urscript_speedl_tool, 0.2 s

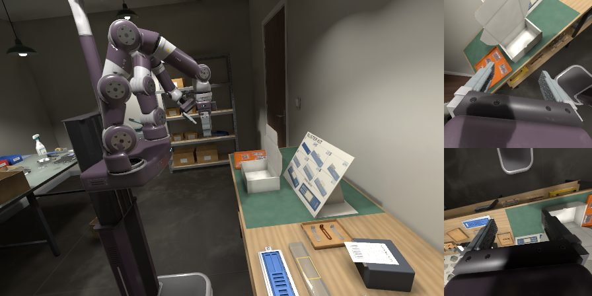R -82 204 853, 0 100 0, -1 0 100, 94. L -153 212 1227, 66 73 -16, -63 43 -64, 94. Base. Camera 618, -4 32 95, 99 11 0

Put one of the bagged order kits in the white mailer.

speedl(in_tool([-0.003, 0.000, 0.001, 0.00, 0.00, 0.00]), a=5) # right
rq_move(0) # right
speedl(in_tool([0.001, -0.002, 0.003, 0.00, 0.00, 0.00]), a=5) # left
rq_move(0) # left
set_base([0.073, 0.266, 0.02])
